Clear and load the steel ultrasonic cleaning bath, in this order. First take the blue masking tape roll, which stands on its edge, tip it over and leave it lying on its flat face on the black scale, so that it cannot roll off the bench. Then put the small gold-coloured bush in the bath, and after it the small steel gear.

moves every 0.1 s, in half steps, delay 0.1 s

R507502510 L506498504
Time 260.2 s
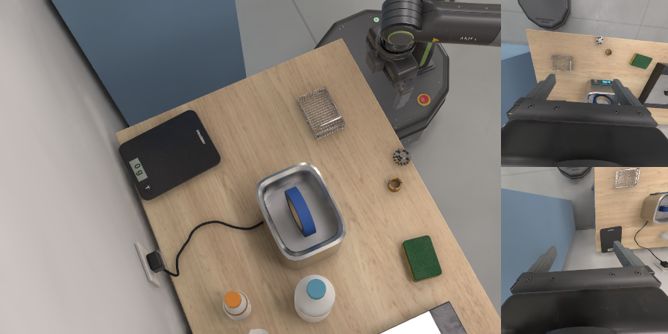C570 R453742457500600500540500408110e495714512 L546786395500600500539500408110e620731393

L505498502
L503500497496500502500e499506498
L496504486492500506500
L487508477487502510500
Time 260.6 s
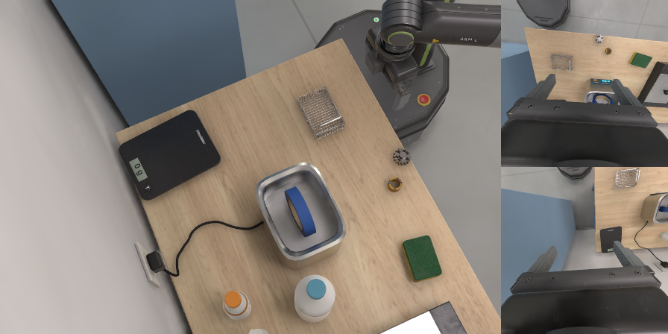C570 R453742457500600500540500408110e495714512 L546786394499600498540499408110e620731392

L481510467484502514500
L476510456479504516500
L469510446474506521500
L464508440469506523500
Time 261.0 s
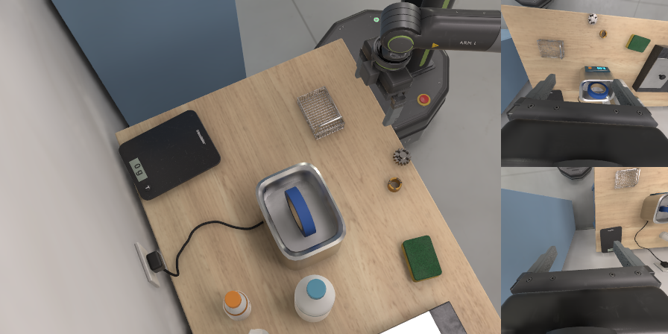C570 R453742457500600500540500408110e495714512 L540789385488598485538491408110e620733392

L459504435465508525500
L457498434461512526500
L456492432459516525500
L455484435457520526500
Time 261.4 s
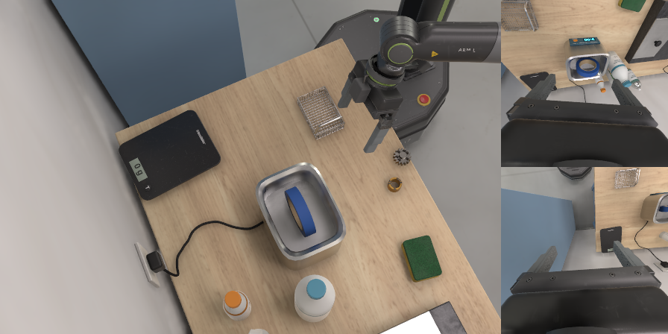C570 R453742457500600500540500408110e495714512 L530790370469587462534473410110e620737391

L456478441454522525500
L458472451451526522500
L458470462450528521500
L462468474451530518500
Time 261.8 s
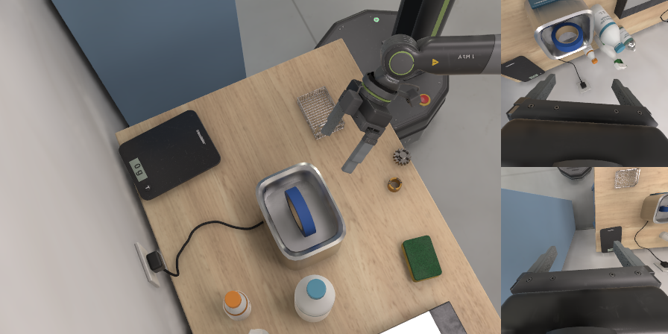C570 R453742457500600500540500408110e495714512 L519786357447563444525448418110e622743390

L467470486452532515500
L473474499453534513500
L476478511456534509500
L480482518458532504500
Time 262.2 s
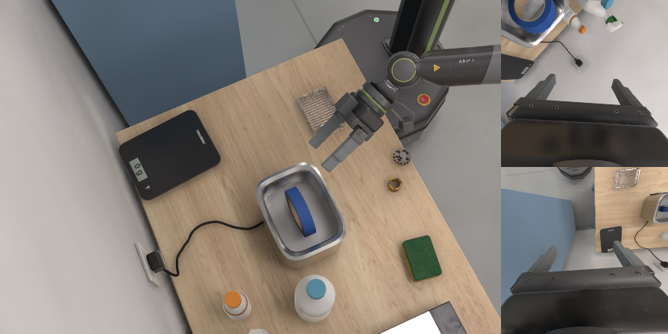C570 R453742457500600500540500408110e495714512 L511780354427536442513424437110e624748391

L485488524460530503500
L488496527463528501500
L494500529469526499500
L498502529472524497500
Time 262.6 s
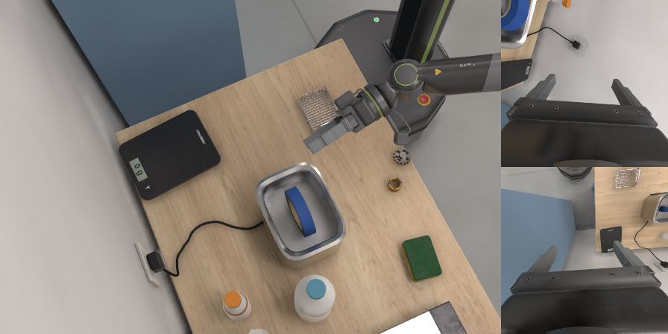C570 R453742457500600500540500408110e495714512 L507779359415520452502409459110e626755391

L500504529476520496500
L502504523483514497500
L503502516488510497500
L503502512493508499500
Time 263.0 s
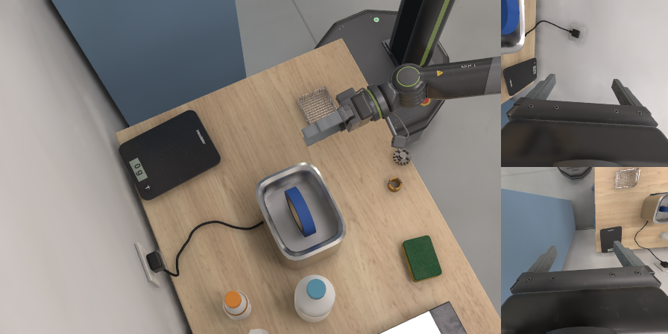C570 R453742457500600500540500408110e495714512 L506781364409515461495403475110e627757392

hold
hold
hold
hold
L504494505493504499460
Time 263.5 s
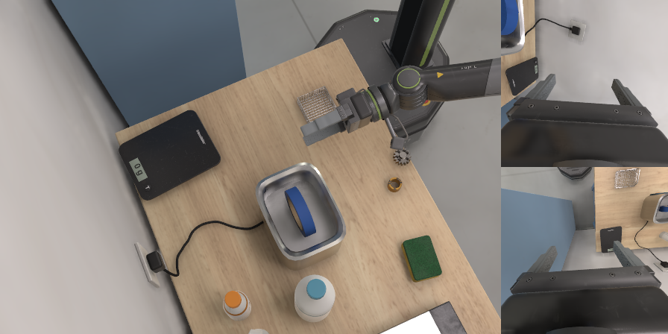C570 R453742457500600500540500408110e495714512 L505781364408515463494403477110e628759392

L502492505486508498460
L501494506479514497460
L498498510472520495500
L497502512462528489460
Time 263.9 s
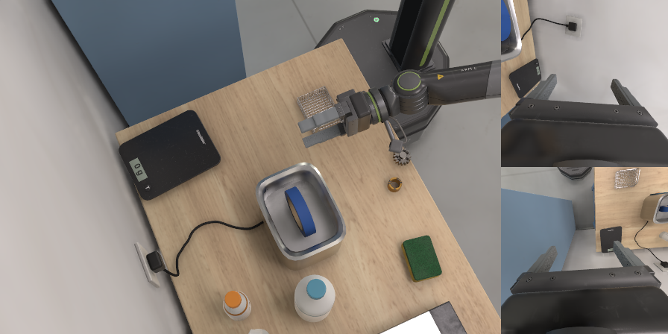C570 R453742457500600500540500408110e495714512 L504781365406512469490401490099e628759392

L499510512455534483460
L505524511451534478463
L509536509451532474500
L511542506451532470500
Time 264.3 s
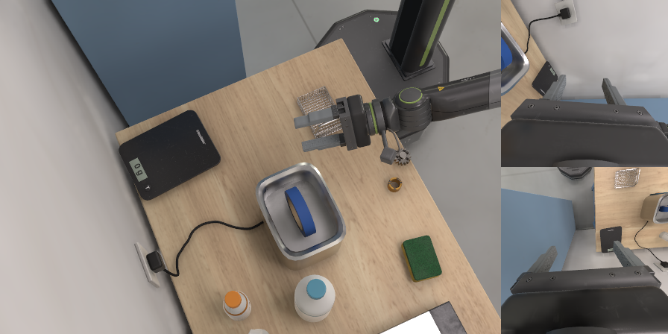C570 R453742457500600500540500408110e495714512 L503786367402518487479406528063e627762392

L516550501452530467500
L520554495451526465500
L523556492453524464500
L523556487452522462500
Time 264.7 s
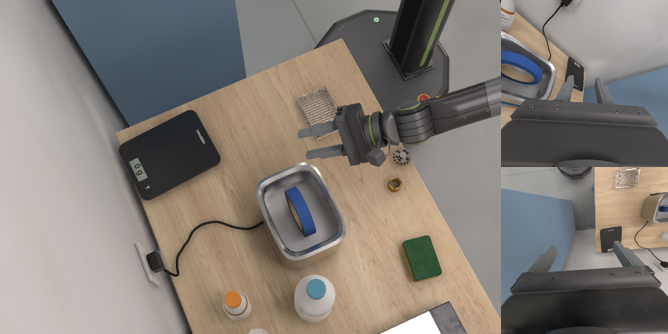C570 R453742457500600500540500408110e495714512 L506797366409540498468431565040e626766392

L523554483454518462500
L522548477454514462500
L522542475453512464500
L521534473454510466500
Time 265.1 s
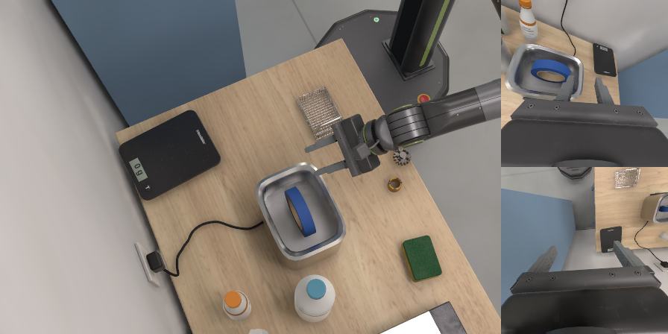C570 R453742457500600500540500408110e495714512 L511810361423563491463469588040e623772392

L519524469454508466500
L517512466455504468500
L515502465454502471500
L511490466455500474500
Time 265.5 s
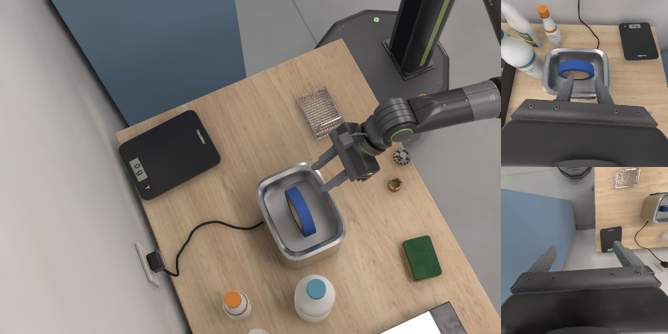C570 R453742457500600500540500408110e495714512 L514815353440574470466510593040e618778392

L510480469457496478500
L508476474461494482500
L505476482468496488500
L504478489479496492500
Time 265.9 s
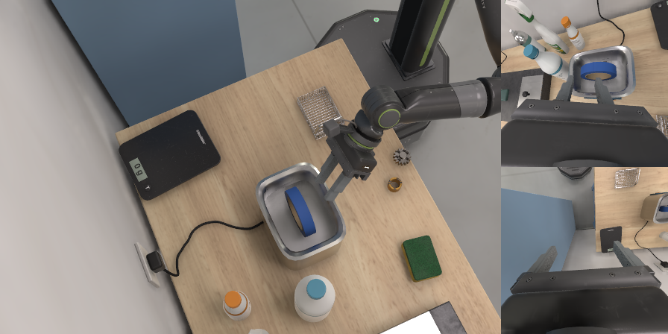C570 R453742457500600500540500408110e495714512 L516811346452570447468542585040e613784392

L505484496487496495500
L503492501
hold
hold
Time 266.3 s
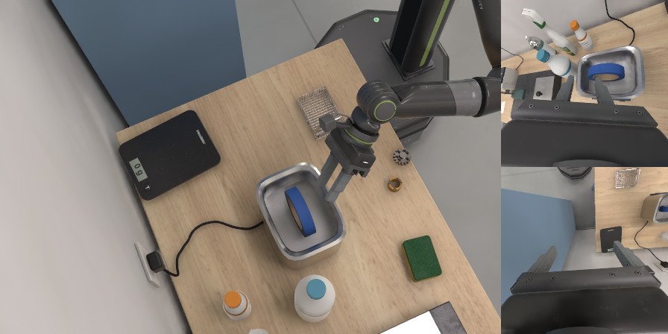C570 R453742457500600500540500408110e495714512 L516809345455566440468550580040e611787392

hold
hold
L502496504
L502494505
hold
L504498505
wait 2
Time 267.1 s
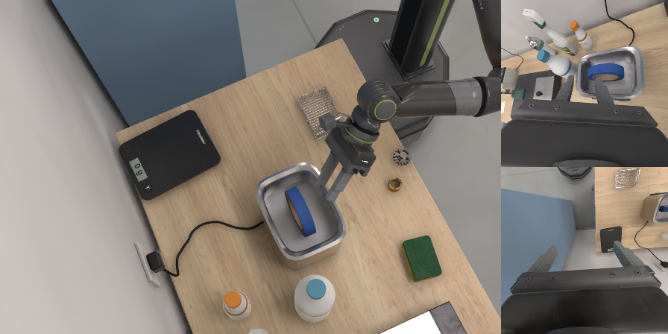C570 R453742457500600500540500408110e495714512 L516809345455566440468550580040e612786392

L501504502
L499514498
L497530493
L495544489498498501500
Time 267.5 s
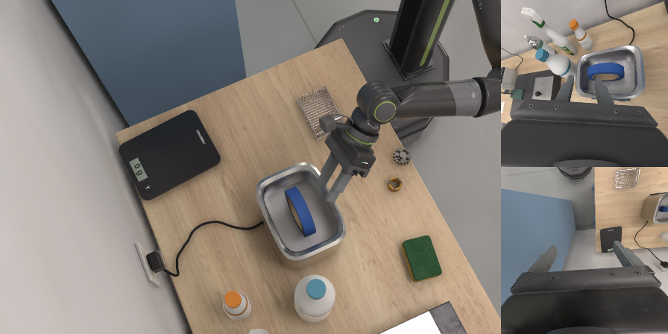C570 R453742457500600500540500408110e495714512 L516810345455566440468550580040e611788393

L493554485
L493558484500498500500
L490554483
L490546483500498500500
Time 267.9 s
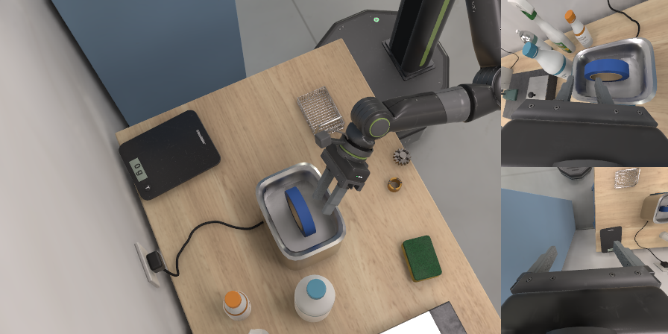C570 R453742457500600500540500408110e495714512 L514822341456566440467550580040e607798397

L487536482
L487528482
L488522483
L490518487
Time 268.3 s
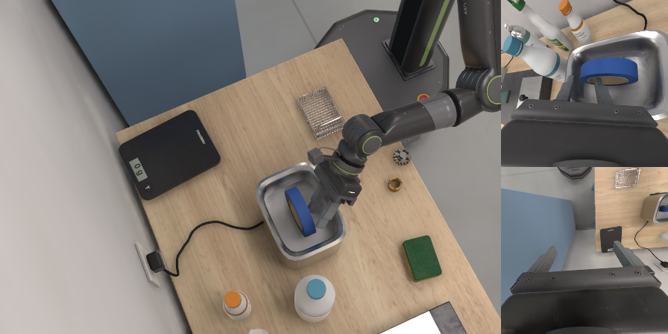C570 R453742457500600500540500408110e495714512 L511831336456566439466550580040e601804400

L494510492
L498506496
L500500500
hold
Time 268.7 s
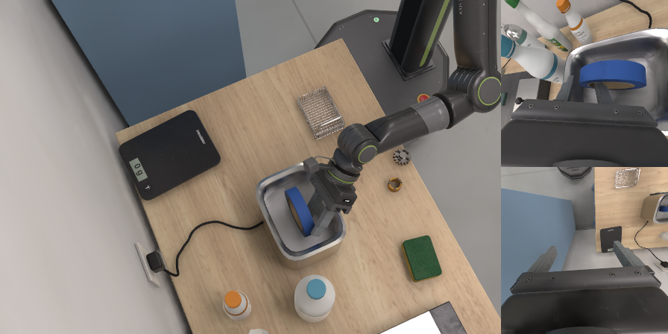C570 R453742457500600500540500408110e495714512 L509835333456566439466550580040e598806401

hold
L502498504500500500460
hold
hold
hold
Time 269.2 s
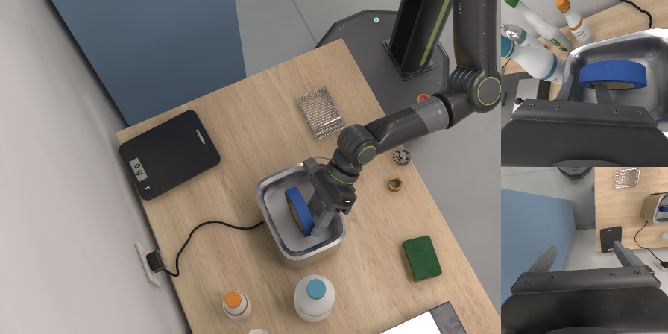C570 R453742457500600500540500408110e495714512 L509835333456566440466550580036e598806401

hold
hold
L502494504
L502488504
L502478504
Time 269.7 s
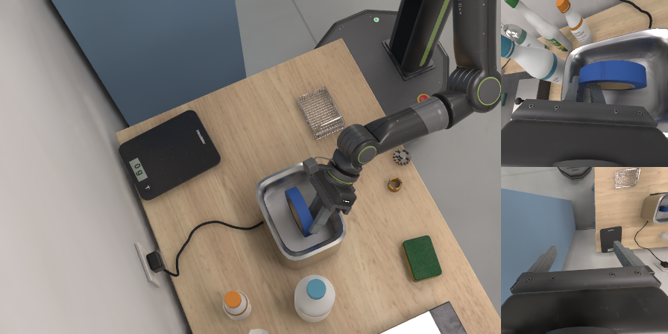C570 R453742457500600500540500408110e495714512 L509835333456566439466550580020e598806401

L502458504
L502438504
L502422504
L500418504
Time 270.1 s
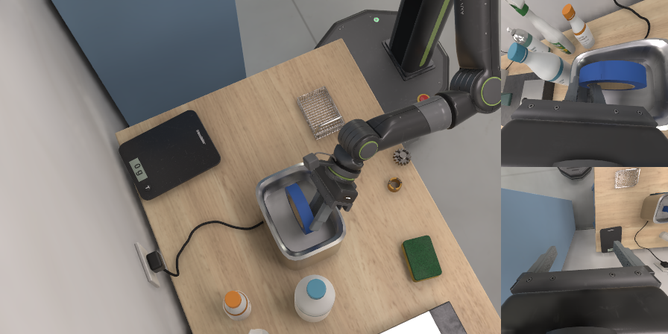C570 R453742457500600500540500408110e495714512 L509827333456566439466550580020e599802398

L502436504
L502458504
L502478504
hold
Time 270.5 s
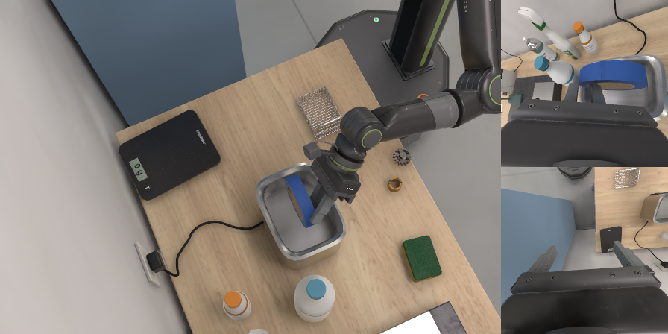C570 R453742457500600500540500408110e495714512 L509814333456566439466550580020e599795394

hold
L496496506502496504500
L490496511506492508500
L480496520512488517500
